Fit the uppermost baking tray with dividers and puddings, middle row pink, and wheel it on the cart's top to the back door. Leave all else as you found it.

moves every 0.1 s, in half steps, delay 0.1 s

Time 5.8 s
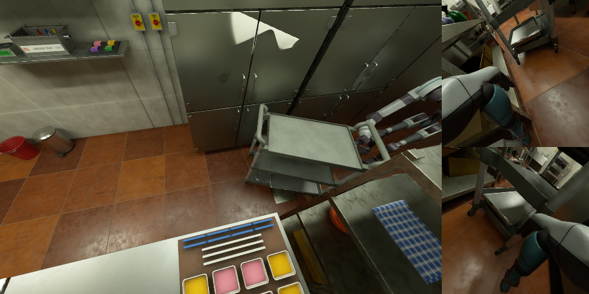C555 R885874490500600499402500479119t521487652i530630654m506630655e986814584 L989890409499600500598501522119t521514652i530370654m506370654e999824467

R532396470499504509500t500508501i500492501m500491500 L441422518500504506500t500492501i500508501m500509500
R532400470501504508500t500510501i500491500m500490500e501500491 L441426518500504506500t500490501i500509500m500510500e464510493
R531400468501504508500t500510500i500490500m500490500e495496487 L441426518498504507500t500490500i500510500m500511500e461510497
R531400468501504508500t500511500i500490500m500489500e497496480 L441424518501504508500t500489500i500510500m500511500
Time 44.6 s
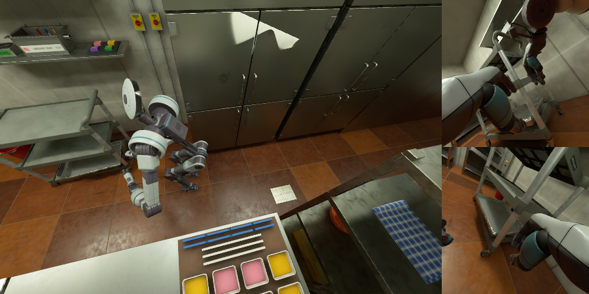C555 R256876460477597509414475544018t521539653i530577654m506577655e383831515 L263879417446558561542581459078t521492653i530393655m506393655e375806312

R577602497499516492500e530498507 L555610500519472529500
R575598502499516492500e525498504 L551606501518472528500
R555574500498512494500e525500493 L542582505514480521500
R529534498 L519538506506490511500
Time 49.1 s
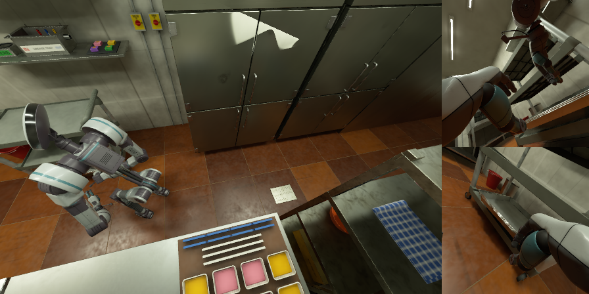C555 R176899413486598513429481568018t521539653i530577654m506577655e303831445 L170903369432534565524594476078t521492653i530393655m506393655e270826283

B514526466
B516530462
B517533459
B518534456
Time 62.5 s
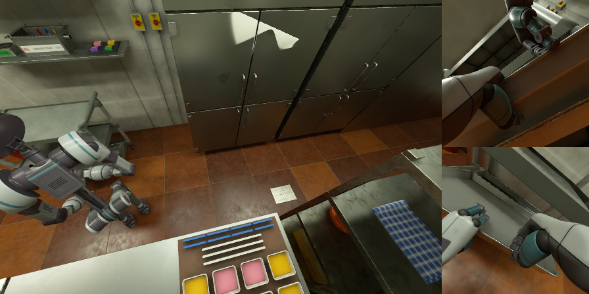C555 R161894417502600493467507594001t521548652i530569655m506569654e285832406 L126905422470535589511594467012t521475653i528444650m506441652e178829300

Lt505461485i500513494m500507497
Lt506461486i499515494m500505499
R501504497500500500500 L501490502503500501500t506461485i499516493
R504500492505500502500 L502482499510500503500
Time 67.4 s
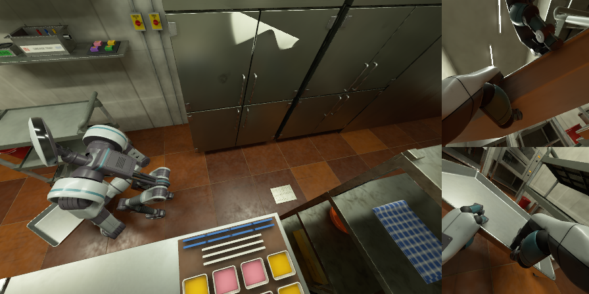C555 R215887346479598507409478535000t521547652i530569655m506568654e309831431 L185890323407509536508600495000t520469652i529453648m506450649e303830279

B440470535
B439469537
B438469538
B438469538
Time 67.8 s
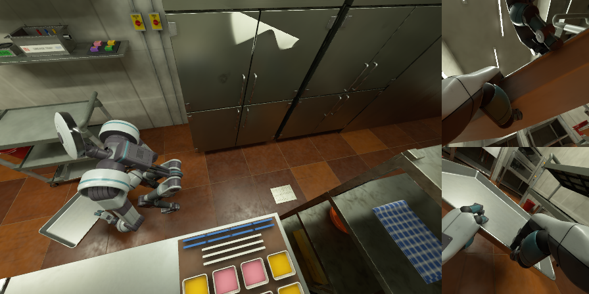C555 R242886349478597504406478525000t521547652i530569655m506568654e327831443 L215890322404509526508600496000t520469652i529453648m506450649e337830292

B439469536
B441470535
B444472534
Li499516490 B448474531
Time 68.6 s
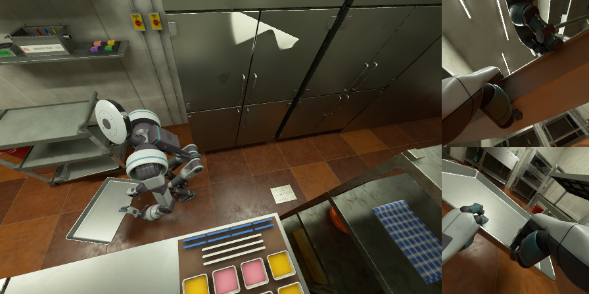C555 R287886360478597500403478507000t521547652i530569655m506568654e354831470 L265890329401509508509600498000t520469652i529454648m506450649e395830324

B479490513
B486494508
hold
hold
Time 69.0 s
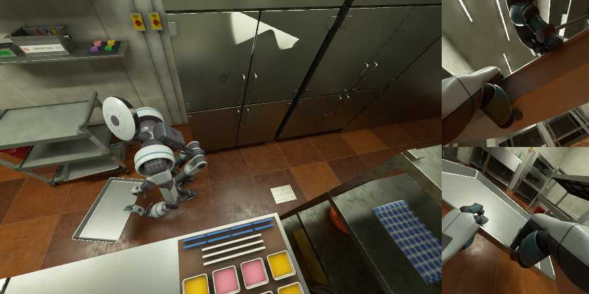C555 R297886363478597499403478503000t521547652i530569655m506568654e359831477 L277890331400509503509600498000t520469652i529454648m506450649e406830332

Lt509457484i499516489
hold
hold
R479462520501494502500 L485462518501494502500
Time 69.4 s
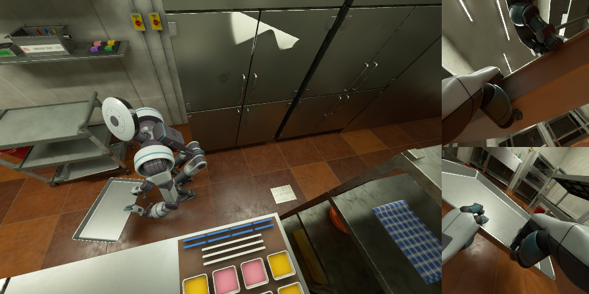C555 R297886363478598499403478503000t521547652i530569655m506568654e359831477 L276890331400509504509600498000t520469652i529454648m506450649e405830332

R456430537501490502500 L468430536503490501500
R444416545503488501500e450484558 L461414545503488508500
R446418544503486501500e443482556 L461416545501488510500
R443418543503486501500e445480555 L463418545501488510500
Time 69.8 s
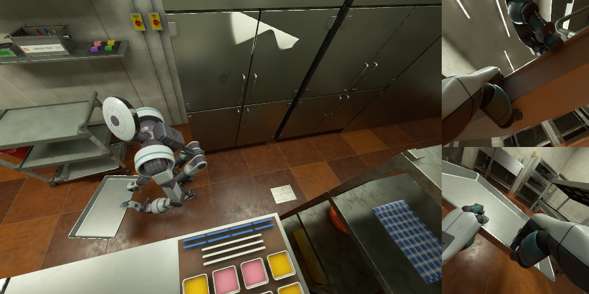C555 R288873371477597499403477496000t521547652i530569655m506567654e354829485 L269877337401512496512599501000t520469652i529454648m506450649e414830336

R445420542503486501500e446478551 L463416547502488512500
R445418542503486503500e445474549 L462416549500488513500
R445418542503486503500e443470549 L462416549500488511500
R444418541501488504500e441468548 L462416549501488510500
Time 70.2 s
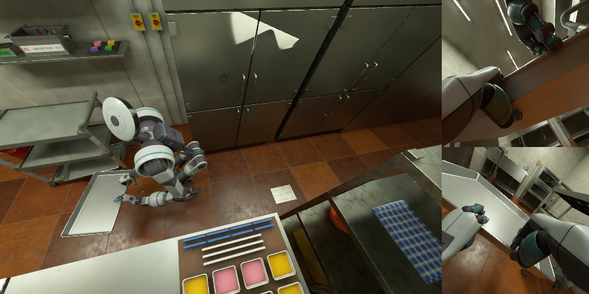C555 R276855381476597498404476486000t521547652i530569655m506567654e342824497 L261861345401511487510599503000t520469652i529454648m506450649e417832347

R444418541501488502500m501488493e441464548 L463414551501488510500
R445418542503486501500e441460548 L461414552500488511500
R444418541503486503500e438456547 L461414552500488511500e469502538
R446418540503486503500e438452547 L463416551500488513500e465504510
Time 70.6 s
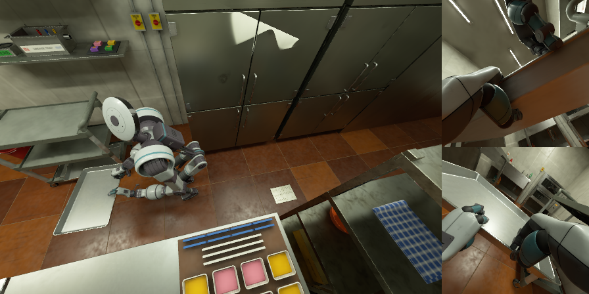C555 R265840389475597497406475478000t521547652i530569655m506567654e330816508 L253846352403510479509599505000t520469652i529454648m506450649e415832360

R446418540503486501500e441448548 L463414551500488511500e460504501
R446418540503486501500e441442550 L461414554500488511500t510457484i499517489e456504501
R446418540501486502500e444438551 L461412554500488511500e449502499
R446418540501486502500e446432551 L461414552500488511500e444502496
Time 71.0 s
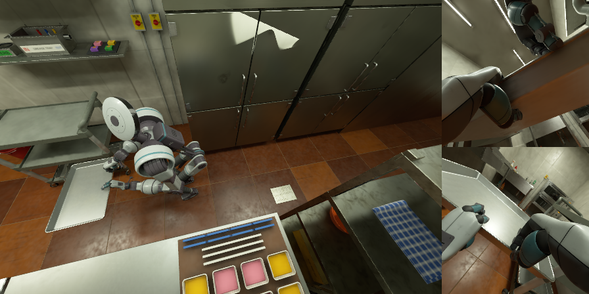C555 R252821400474596497409474468000t521547652i530568655m507567654e317805519 L244826362405508469506599508000t520469652i529454648m506450649e409833363

R446418540503486501500e450428551 L461414552500488511500e439502494
R446418540503486501500e454424550 L461414552499488509500e432500492
R450424539501486502500e461426547 L464418549499488509500e431498490
R470452523e479452531 L478446535e449498488
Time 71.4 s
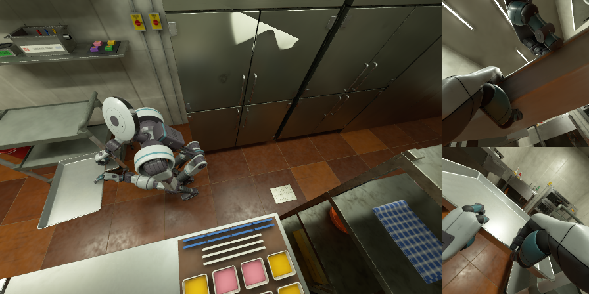C555 R240803409473596496413474459000t521547652i530569655m507567654e306789530 L235810370409508460504599511000t520469652i529454648m506450649e399833363

R489480506e491482510 L492476520
hold
L501492508
hold
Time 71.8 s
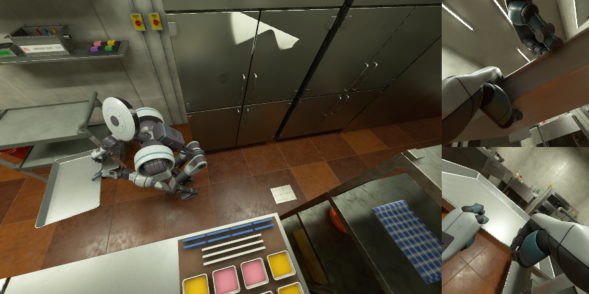C555 R237799411473596495414473457000t521547652i530569655m507567654e303783534 L233806372410508458504599511000t520469652i529454648m506450649e394833363

R503496497 L501488510
R503486497e509506490 L501478508e488486489
R501476497e516504484 L499468509e485476488
R501468497e516494484 L501460508495500510500e485468488
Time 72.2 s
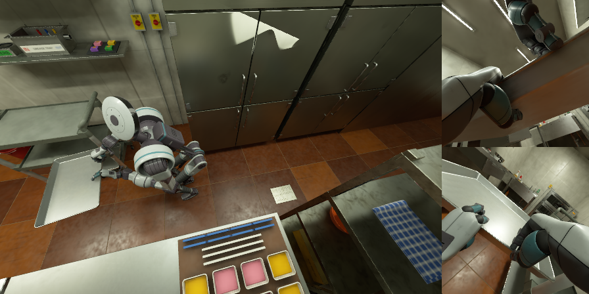C555 R237797411473596495414473457000t521547652i530569655m507567654e304783533 L233804372410508458504599511000t520470652i529454648m506450649e394832364

R503462497501498502500m500489494e512486485 L501456508e488464489
R502454495e509482484 L501448508e488460489
R503448497e505478483 L499440509e489460491
R501452497e504476488 L499446509e489460491
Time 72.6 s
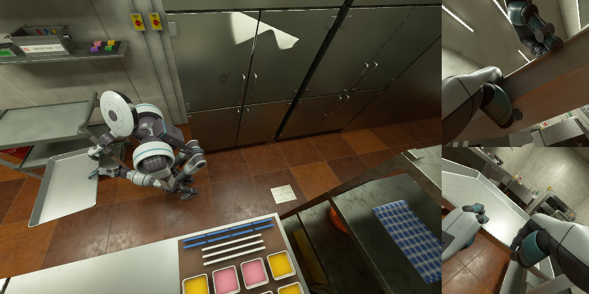C555 R237787411472596495414473457000t521547652i530569655m506567654e307780530 L233794372410507458503599511000t520470652i529454648m506450649e393824364

R501456497e504474488 L501450508t511457484i499518488e490462489
R502462495e505474490 L501456508e489462487
R502462495e505472490 L501454508e489460487
R503460497e506472492 L501452508e489460487
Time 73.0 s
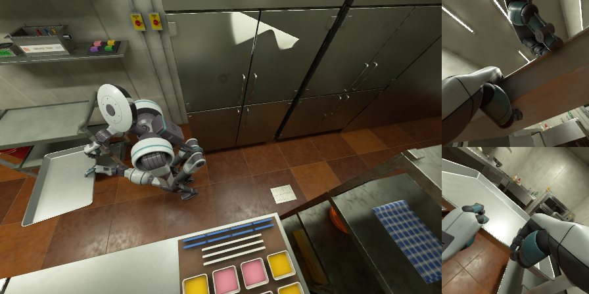C555 R237778411472596495414473457000t521547652i530569655m506567654e308774528 L233785372410507458503599511000t520470653i529454648m506450649e393816364

R501456497e503470490 L501448508e490460489
R501458497e503470490 L501452508e489460487
R501460497e506470492 L499454509e489460487
R503458497e506468492 L499452509e489458487
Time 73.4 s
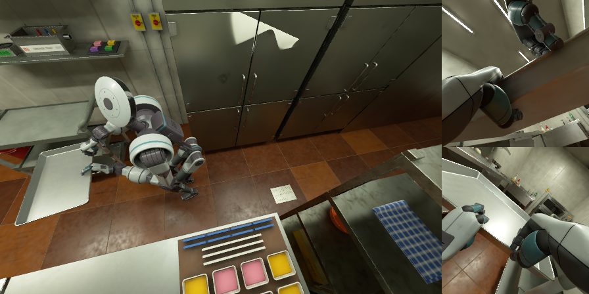C555 R237768411472596495414473457000t521547652i530569655m506567654e309768527 L233775372410507458503599511000t520470653i529454648m506450649e393807364

R503458497e506466494 L501450508e488456485
R503456497e506464492 L501448508e489456487
R502458495e506464494 L501452508e489456487
R501456496498500501500e506462494 L501450508e489454487
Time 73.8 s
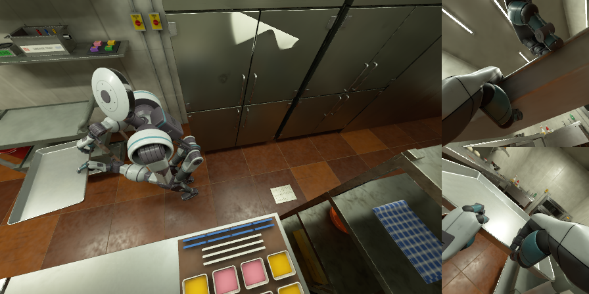C555 R237758411472596495414472457000t521547652i530569655m506567654e310760526 L233765372410507458503599511000t520470653i529454648m506450649e393798364

R501456497e508462493 L501448508e489454487
R503458497e508462493 L501450508e489452487
R503460497500498500500e508462493 L501452508e487450486
R503458497e511460494 L501452508e488450485
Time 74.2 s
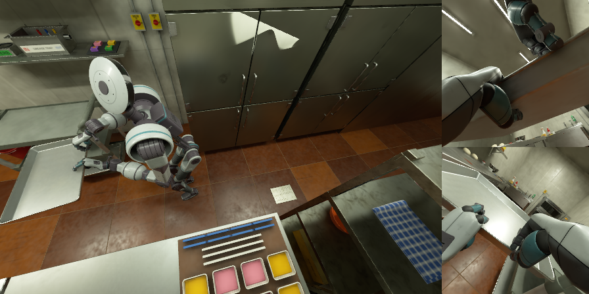C555 R237749411471596495414472457000t521547652i530569655m506567654e312752525 L233756372410507458503599511000t520470653i529454648m506450649e393788364

R503458497e510460492 L501450508495500510500e489448487
R503456497e510460492 L501450508e487448488
R503460497e512460492 L501452508496502508500e489448487
R503462497e514460493 L501456508e492448488
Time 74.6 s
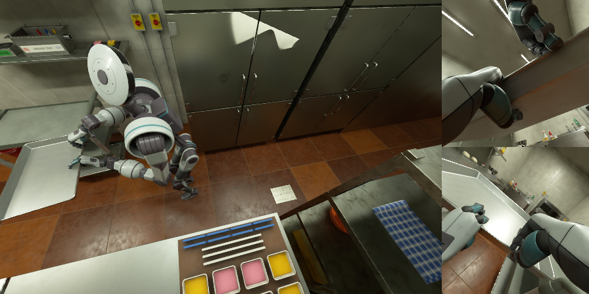C555 R237739411471596495414471457000t521547652i530569655m506567654e314743523 L232745372410505458501599510000t520470653i529454648m506450649e392777363

R506464498e516462492 L503456509e492448490
R506466498t505539481i499469484m501490495e518464492 L503458509e492448490
R506476498e520466491 L503470509498500505500e494448489
R504484499e523468492 L505480509e494450489
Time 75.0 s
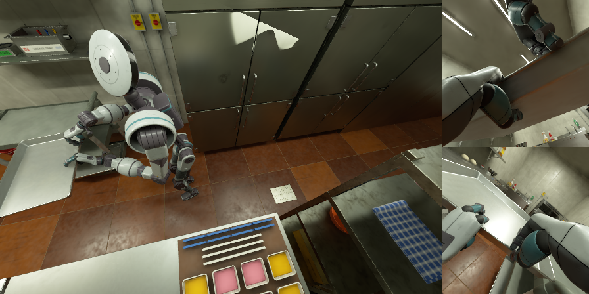C555 R237731411471596494414471457000t521547652i529569655m506567654e317734522 L233737372409506458501599510000t520470653i529454648m506450649e392766363

R504496499501498497500e520484491 L505492509497500503500e494466489
R506508498e514500491 L505502509e495486493
R506514498501500497500 L503508508
hold
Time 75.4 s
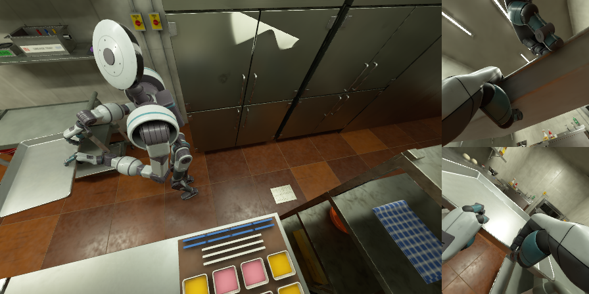C555 R237730411472596495414473457000t521547652i529569655m507567654e322730521 L233737372410507457503599511000t520470653i529454648m506450649e393759363

L498484507496502508500
R503496497500498500500
hold
B501499504
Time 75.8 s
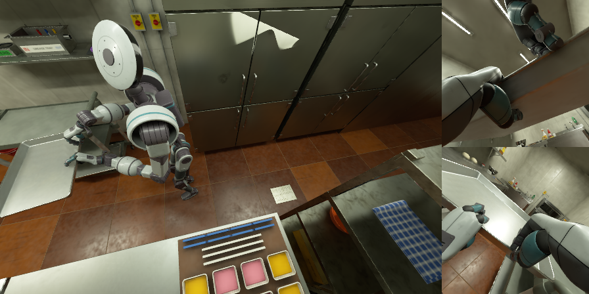C555 R237731411473596496414473457000t521547652i529569655m507567654e322731521 L233738372410508458504599511000t521470653i529454648m506450649e393760363

B503497513
B505493526
B506490539
B508487550
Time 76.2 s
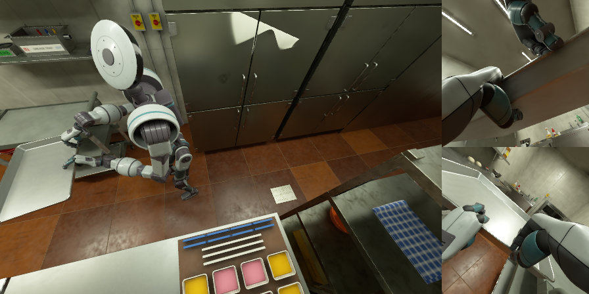C555 R237731405473596495416473453000t521547652i529569655m507567654e316731518 L234737366411508455503599511000t521470653i529454648m506450649e394760363

B510484558
B511483565
B512482571
B513481575
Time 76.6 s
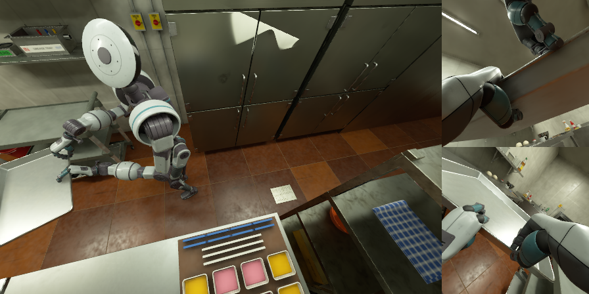C555 R234731377474596489426473438000t521547652i529569655m507567654e293731506 L239738339422508438501599511000t521470653i529454648m506450649e397760366

B513480577
B513480576
B512481573
B511483567
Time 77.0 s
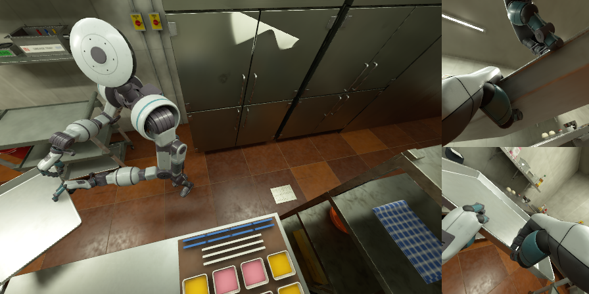C555 R237731348477596484441474424000t521547652i529569655m507567654e267731483 L250738312436508423499599511000t521470653i529454648m506450649e399760371

B510484561
B509486552
B507489543
B505492531
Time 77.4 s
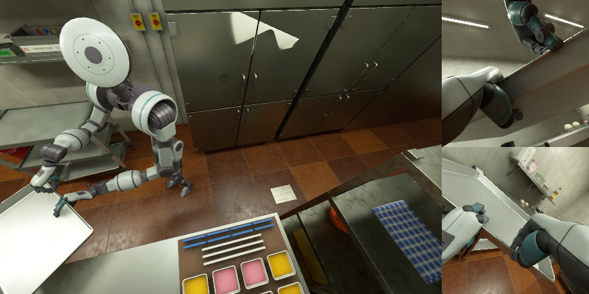C555 R247731321481596480457474414000t521547652i529569655m507567654e249731461 L267738287453508412497599511000t521470653i529454648m506450649e400760376

L498490507 B503495519
B501498508
B499498508
B499495518
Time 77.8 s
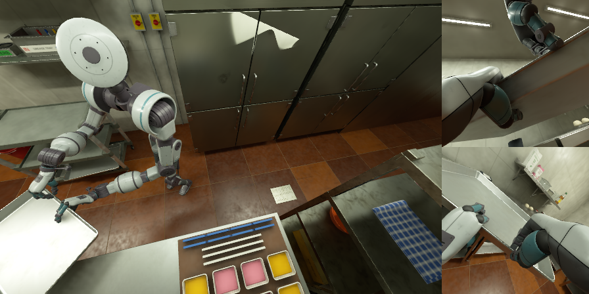C555 R250731314482596479462474411000t521547652i529569655m507567654e244731452 L272738282458508410496599511000t521470653i529454648m506450649e401760377

B499491531
B498487543
B497484553
B497482562
